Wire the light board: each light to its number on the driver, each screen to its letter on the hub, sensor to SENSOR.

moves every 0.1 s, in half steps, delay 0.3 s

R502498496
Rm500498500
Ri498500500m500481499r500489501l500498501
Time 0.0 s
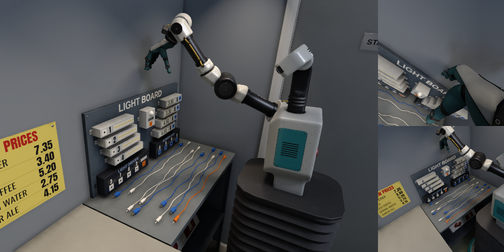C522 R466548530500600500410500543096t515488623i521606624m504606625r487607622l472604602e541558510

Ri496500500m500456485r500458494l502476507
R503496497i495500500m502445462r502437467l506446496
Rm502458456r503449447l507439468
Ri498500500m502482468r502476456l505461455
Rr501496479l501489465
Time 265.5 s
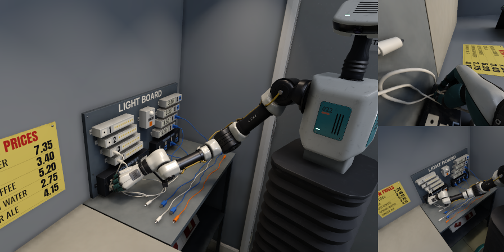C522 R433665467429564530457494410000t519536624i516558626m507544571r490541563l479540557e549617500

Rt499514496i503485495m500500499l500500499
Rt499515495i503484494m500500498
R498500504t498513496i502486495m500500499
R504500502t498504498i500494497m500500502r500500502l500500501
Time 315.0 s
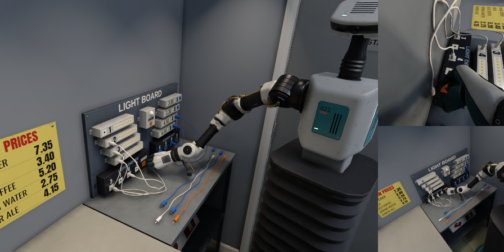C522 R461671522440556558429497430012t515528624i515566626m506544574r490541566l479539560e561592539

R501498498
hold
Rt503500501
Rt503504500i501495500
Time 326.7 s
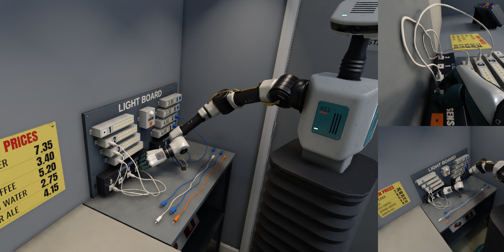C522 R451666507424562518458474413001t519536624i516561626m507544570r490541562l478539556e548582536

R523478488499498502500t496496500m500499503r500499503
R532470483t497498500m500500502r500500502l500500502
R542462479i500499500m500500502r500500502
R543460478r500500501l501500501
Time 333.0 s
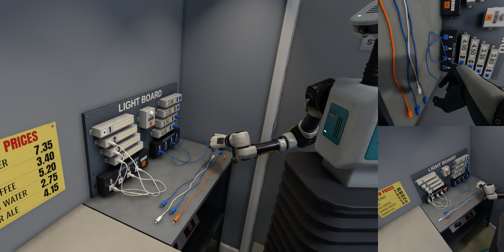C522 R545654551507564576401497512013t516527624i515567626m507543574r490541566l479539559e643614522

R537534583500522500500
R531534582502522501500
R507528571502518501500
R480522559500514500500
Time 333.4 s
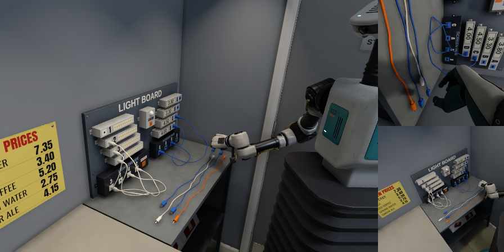C522 R550658562515564575403497522013t516527624i515567626m507543574r490541566l479539559e644609528

R460514541
R453508527
R458502516
R469502510
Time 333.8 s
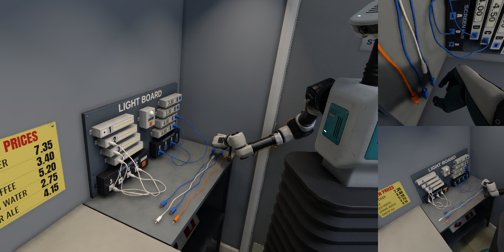C522 R553665576524564573406496534013t516527624i515567626m507543574r490541566l479539559e640608530

R484500506
hold
R499496497
hold
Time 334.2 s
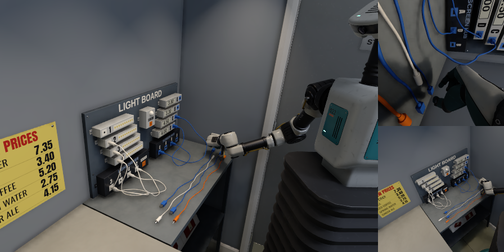C522 R545667581525565572406497535013t516527624i515567626m507543574r490541566l479539559e632613526

hold
R500504509502502501500
R500512520
R499522522
R498526514500502500500
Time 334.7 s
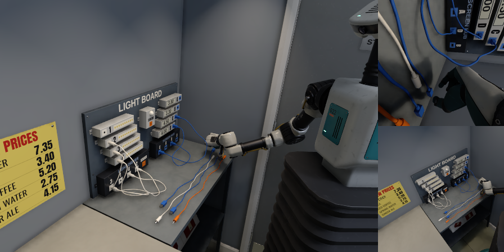C522 R544667582525564572406497535013t516527624i515567626m507543574r490541566l479539559e631613526

R499528506
R500522500
hold
R501502498
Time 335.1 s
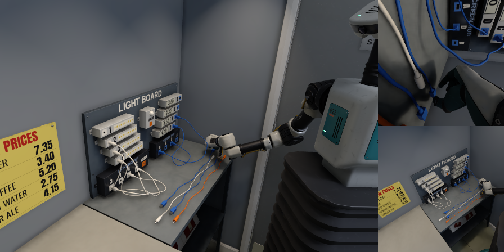C522 R544671585526564572407496536013t516527624i515567626m507543574r490541566l479539559e629615524

R500500500t502499500
hold
Rt503499500
Rt503504500i501494500
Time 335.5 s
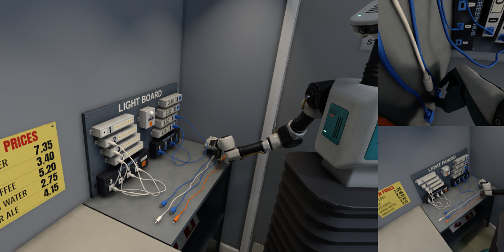C522 R544674585526564572407496536013t513528624i515567626m507543574r490541566l479539559e627616523

hold
Ri501494500
Rt502504500i501493499
Rt502504500i501493499
Ri501493499
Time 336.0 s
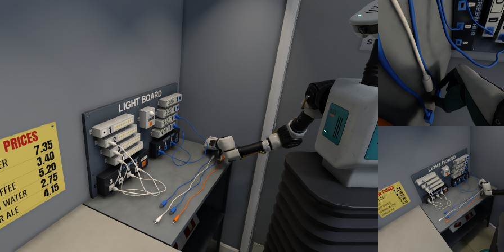C522 R544674586526564572407496536009t513529624i515564626m507543574r490541566l479539559e627616523

Rt502504500i501494500
Rt502504499i501494498
R503502499t502511497i502488496m500500498r500500498l500500498
Rt503518494i503482492m500500497r500500497
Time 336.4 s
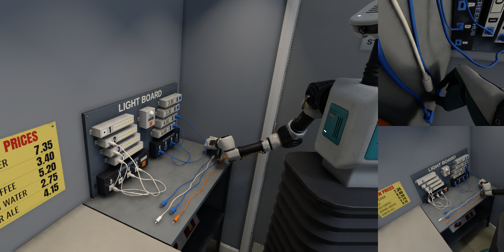C522 R544674586526564573407496536006t513531624i515560626m507543574r490541566l479539559e627616523

Rt503518494i503481492m500500497l500500497
Rt503518494i504480492m500500497r499500497
Rm500500497r499500497l501501498
Rm500500497l501501498
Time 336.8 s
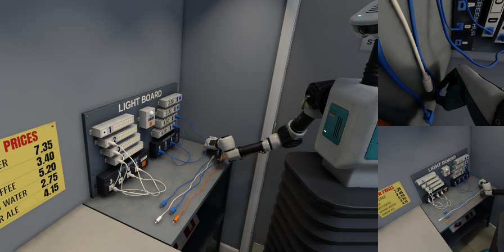C522 R544674586525564573407496536003t514533624i516559626m507543572r491541564l479539557e627616523

R502500496m500500497r500500497l501501498
R502494496m500500497l500500498
R502482496
R501468498m500500497r500501497l500500498
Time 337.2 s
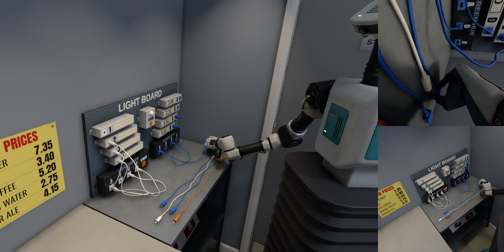C522 R544673586525563573407495536002t514534624i518559626m507544568r490541561l479540555e627616523

R499464497t503512497i499486495
Rt503507498i498491497m500501498l500501498
Rr500501499
R501496498m500501499r500502499l500501499
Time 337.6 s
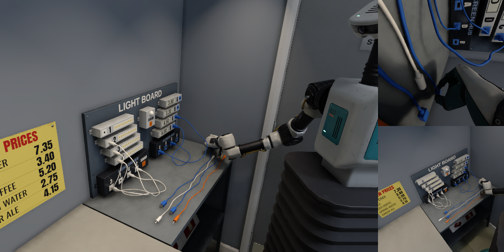C522 R544670586526564572407496537002t513534624i519558626m507544565r490541558l479540552e629615525

hold
R501494498501498498500
R505484494507492490500
R512470488514484482500
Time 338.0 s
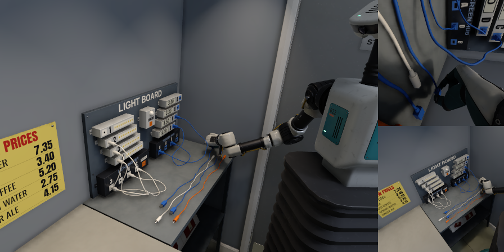C522 R544668586526564572407496536004t515532624i516559626m507545563r490543556l478541551e629613526

R523458473521474472500
R535456456524466467500
R539466428521458468500
R533478401514452473500t500511497i502489496
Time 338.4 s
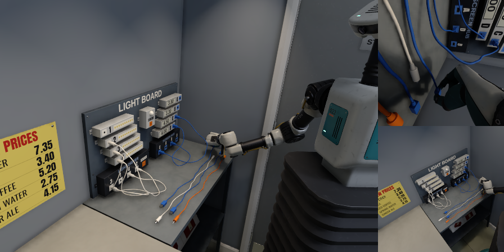C522 R546665585525558578405502530005t515532624i516559626m507545563r490543556l478542551e631612527

R503488385502448481500t500513496i502487495
R470488381491446487500t501515496i503485495
R444488385484446493500t502516495i503484494
R435490390479444497500t502518494i503482493
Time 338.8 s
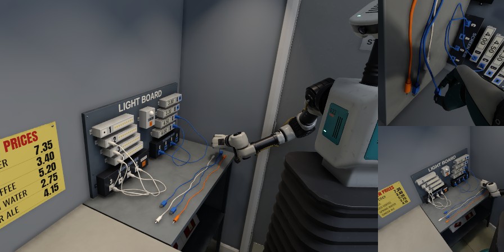C522 R552658570511544589402519502004t515532624i516559625m507545563r490543556l478542551e643606531

R437492397478444499500t502519494i502481493
R439494400478444501500
R445500407477444503500
R450506412475444506500
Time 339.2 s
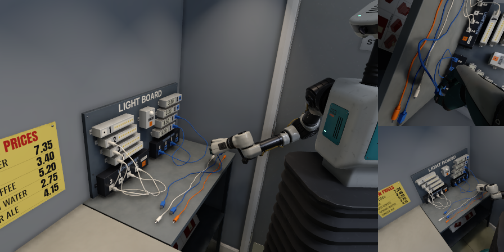C522 R541657548480553583409522464004t514533624i516558626m507545563r490543556l478542551e647606530

R462518424476446509500
R473528433475450511500
R481532454480460511500
R480530476484472510500
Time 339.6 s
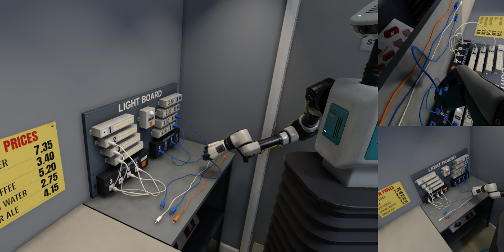C522 R530658530452562561429512431003t514533624i516559626m507545563r490543556l478542551e646608529

R466526502490484508500
R448522523t502516494i503482493
R435520532t502513495i503485494
R435520532500498500500t502515495i503483494
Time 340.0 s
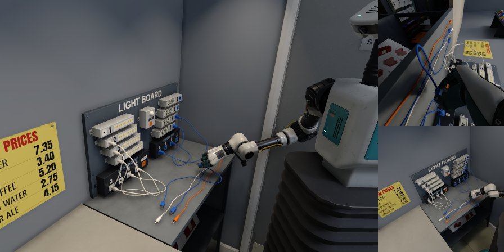C522 R525665522434564540447499415003t514533624i516559626m507545563r490543556l478542551e644609527

R449522525t502518494i503482493
R467522516t502519494i503482493
R484520506t502517494i503483493
R493512501t502512497i502489496
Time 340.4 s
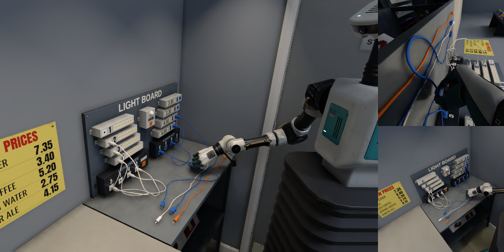C522 R513669528432563538449497414004t514533624i516558626m507545563r490543556l478542551e634613526

R498504499t501508498i501492497
hold
R501498498
hold
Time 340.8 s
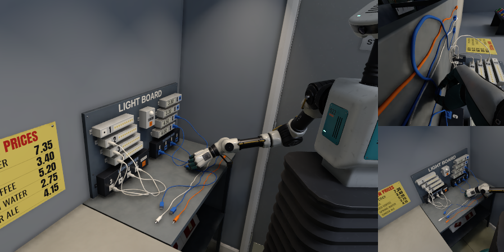C522 R510673530432564537449497414004t514533624i516558626m507545563r490543556l478542551e628615524

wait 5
Rt501506499i501495499
R501496498t500501500i500499500
Rt500498500i500502500
Rt500496500i499503500
Rt500493499i499508499m500500502r500499501l500499501
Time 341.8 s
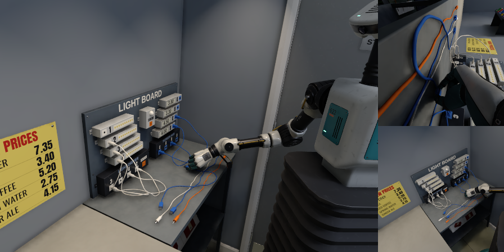C522 R510673530432564537449497414005t514532624i516559626m507545563r490543556l478542551e628615524

Rt501494500r500499502
Rt501498500m500499507r500498506l500499504
Rm500499504r500499504l501499504
Rm499499507r500497504l501499506
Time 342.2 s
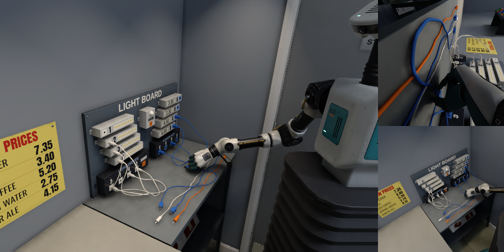C522 R510673530433564537449497414013t513527624i515564625m507545564r490542556l478541551e628615524

Rt501501500i500499500m499500505r500498503
R502496496m500500505r500499503l500499504
R502492496r500500502l500500502
R502482496r500500502
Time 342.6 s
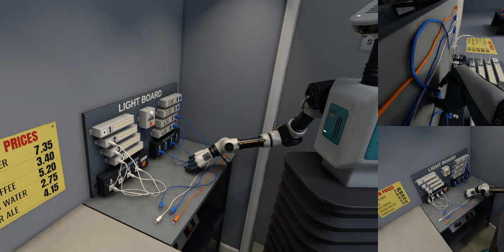C522 R510673530432564537449497414015t514526624i515568625m506543570r490540562l479540557e628615524

R502468496r500501502
R504454495
R507440494
R505438494496504500500
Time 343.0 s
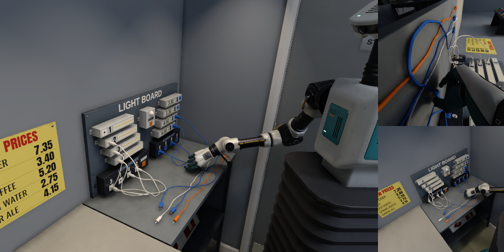C522 R510672530433564537449497414014t515526624i515567625m507543574r490539565l478539559e629615524

R498454495489514500500
R492474494478526499500
R487482494470536498500
R485480493465544500500
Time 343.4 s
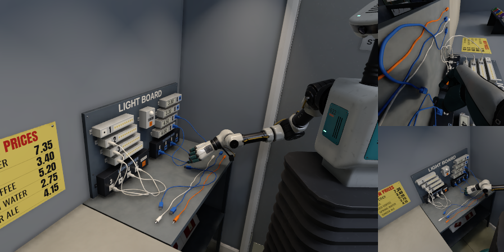C522 R511661530433564537448495415014t515526624i515567625m507543574r490540566l478539559e631609530

R485480495465548500500
R486484496464548501500
R486484496463548503500
R488486497465548504500
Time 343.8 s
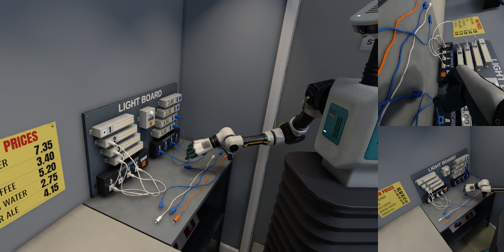C522 R509658529443573539429480433014t515526624i515567625m507543574r490540566l478539559e631613526

R490488498467548505500
R492490499466550507500
R496492498465550509500
R498492499467550509500
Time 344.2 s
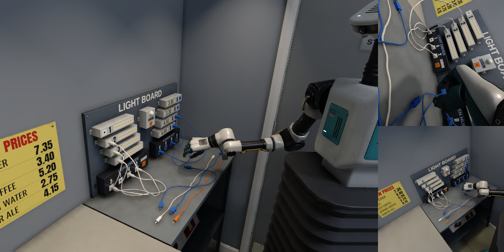C522 R507656529454581537412466465014t515526624i515567625m507543574r490540566l478539559e629619519

R500494500469550510500
R501496498470550513500
R504498500472552514500
R506502501472552514500
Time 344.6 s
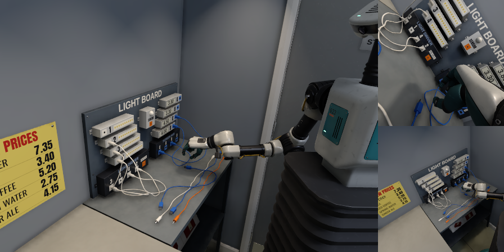C522 R507655529461586532409458504014t515526624i515567625m507543574r490540566l478539559e627623512

R506502501471550516500
R509504500473550516500
R512504499474550519500
R512506499474550519500
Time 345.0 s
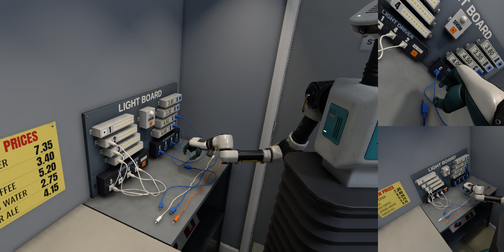C522 R508655529463589528422454543014t515526624i515567625m507543574r490540566l478539559e625627505

R512508499474550519500
R512508499475550517500
R512508497477552518500
R513510495476552520500
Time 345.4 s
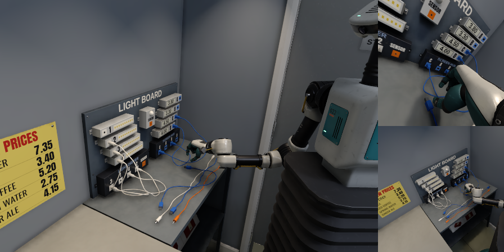C522 R510657529461589525448457574014t515526624i515567625m507543574r490540566l478539559e622630497

R514510493478552521500
R514512493478552521500
R515512491479552521500
R513512491479552521500
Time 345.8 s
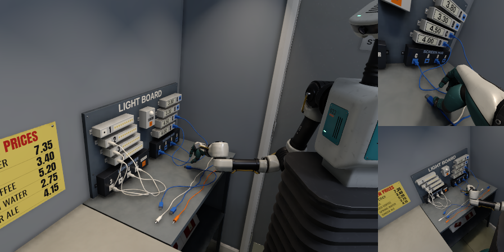C522 R512659529458587524482466592014t515526624i515567625m507543574r490540566l478539559e618632490

R516514490479552521500
R514514489479552521500
R515516487480552520500
R512514488481548518500
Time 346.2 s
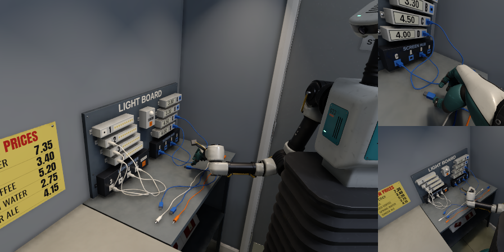C522 R515662528454584528520480596014t515526624i515567625m507543574r490540566l478539559e612632484

R509510489485540515500
R509506491489530510500
R505500494495516506500
hold
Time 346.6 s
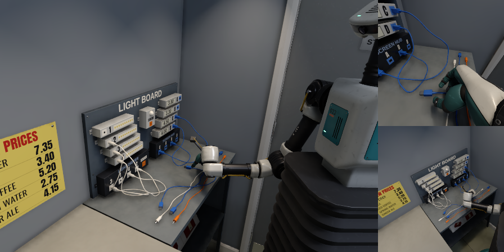C522 R517665526453582533552496585014t515526624i515567625m507543574r490540566l478539559e606632480

hold
R496498505500490500500
R491502511500478500500
R486502516500470500500
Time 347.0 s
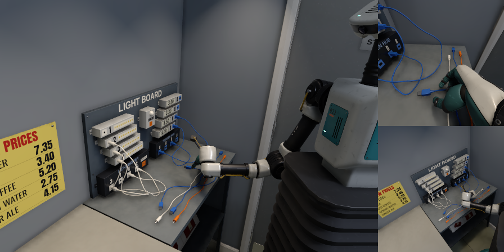C522 R518666525453581535561502579014t515526624i515567625m507543574r490540566l478539559e604631478

R486504516500466500500
R484502517500466500500
R486506516500466500500
R484512517500464500500
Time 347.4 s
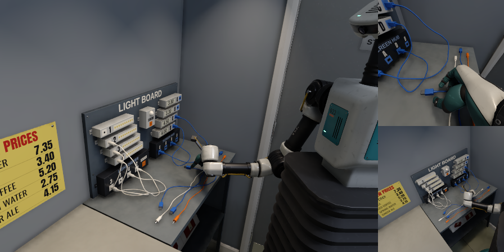C522 R516667527448581527549502587014t515526624i515567625m507543574r490540566l478539559e606632481

R486524518500466500500
R490526513500476500500
R495522506499488502500
R498512499
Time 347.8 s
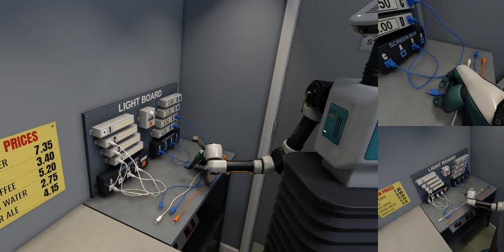C522 R512669530444581514527502596014t515526624i515567625m507543574r490540566l478539559e611632488

R501504498500498500500
hold
Ri500500501
hold
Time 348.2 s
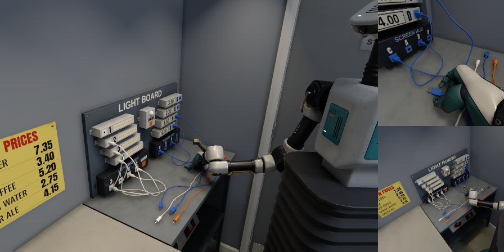C522 R511673532442581510519502598014t515526624i515567625m507543574r490540566l478539559e613631491

Rt500505500i500496500
Ri500495500
Rt500505500i500494500
Rt500504500
Rt499504500i500494500
Rt499504500i500493500
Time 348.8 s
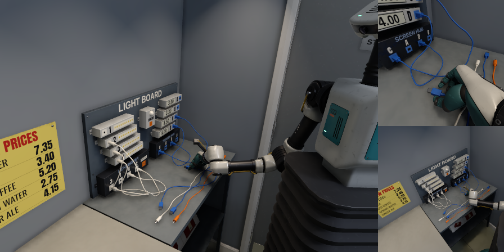C522 R511673532442581509518502598010t515530624i516565626m507543574r490540566l478539559e614631491

Rt500501500i500496499
R500504496t501512496i502486495m500500499r500500499l500500499
Rt503523491i504476489m500500497r500500497l501500497
Rt504531486i506470485
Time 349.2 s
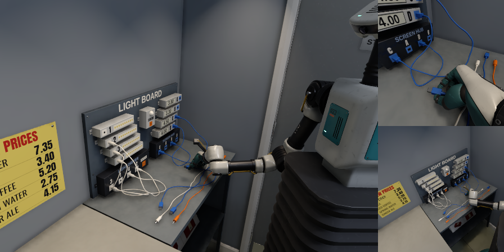C522 R511673532442581510518502598005t515533625i516561627m507543574r490540566l478539559e614631491

Rm500500497r500500497
Rt504530486i500470484m500500497r500500497l500500498
Ri504470485m500500497l500500498
Rm500500497r500500497l500501498
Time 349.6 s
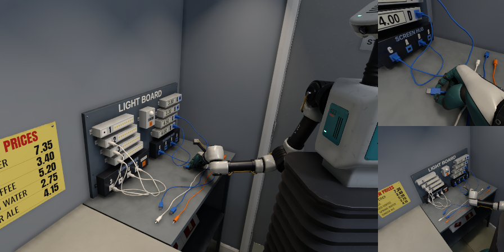C522 R511673532442581509518502598001t515535624i522558626m507543571r490540564l479539557e614631491

R501498498
R501490498m500500497r500500497l500501498
R501478498
R501466498t504523491i504477490m500500497r499501498l500501498
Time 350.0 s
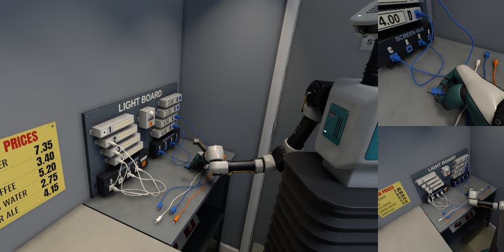C522 R511673532442581509518502598002t515534624i516559625m507544568r491540560l479540555e614631491

R501466498t503515495i502485494m500500497r499501498l500501498
R501478498t502514496i502486495m500501498
Rr500501499
Rr500502499
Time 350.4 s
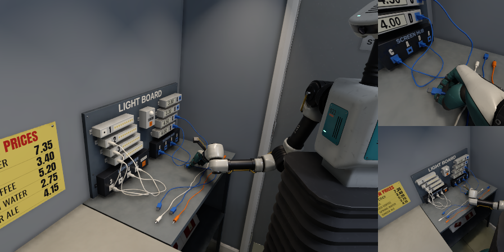C522 R511670532442581509518502598002t515535624i516559626m507544565r490540558l479541553e614631492

hold
R503494499
R519476502501504503500
R540460509500510504500
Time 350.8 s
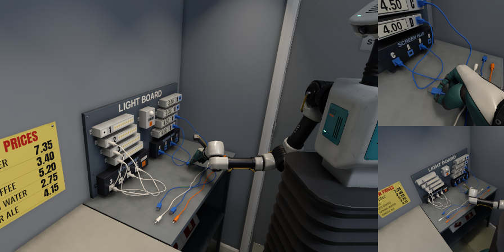C522 R511668532442581509518502598003t516534624i516559626m507545563r490542556l478542551e614631492

R568458528499518506500
R589466546500522504500
R600478560501526503500
R601488563502528501500t502518493i503482493
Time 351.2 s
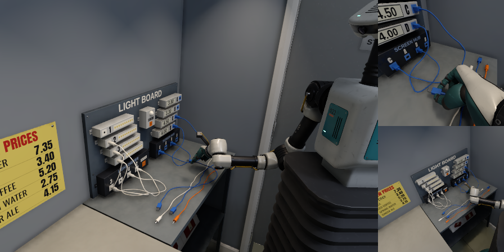C522 R516663533441580512523503597003t516534624i516559626m507545563r490542556l478542551e617631494

R598498566503532499500t503521492i504479492
R591502565504532495500t503524490i505477490
R578504557502530495500t503526489i505474488
R558504541502524495500t503523491i505476490r500501500
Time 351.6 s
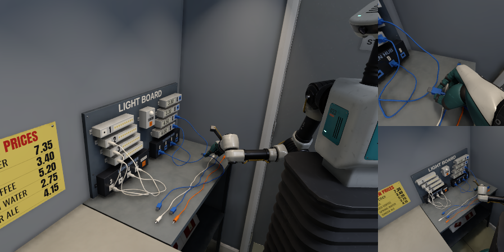C522 R535660545443579522539503592003t516534624i516560626m507545563r490542556l478542551e631626507

R531500523t502521492i504478491
R512498508t501514495i502485495m500501499
R500498500500502500500i503485495
hold
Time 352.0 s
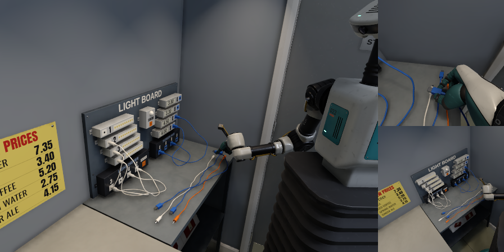C522 R550661556450580533555500583002t516535624i515559626m507545563r490543556l478542551e639619518

hold
B503496497
B510486489
B518474478
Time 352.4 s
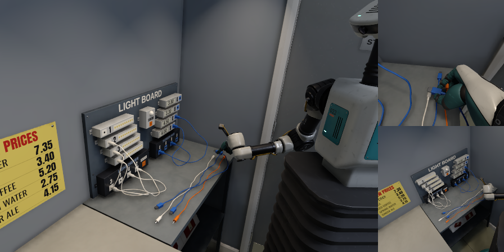C522 R551661557450580534557500582003t516534624i516560626m507546562r490543556l478542551e639618519

B523466472
B522467473
R497500501 B516476481
hold
